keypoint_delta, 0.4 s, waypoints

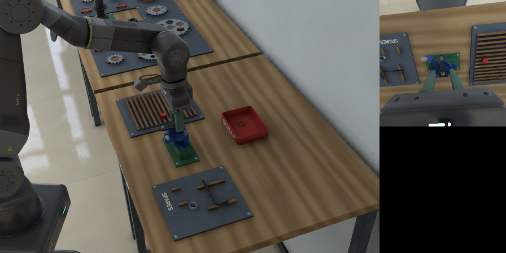R -74 844 1050, 0 100 0, -33 0 94, 35. Base. Camera 941, -3 63 77, 100 5 0

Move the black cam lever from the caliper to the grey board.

R500501501488500532511500466 B500500500
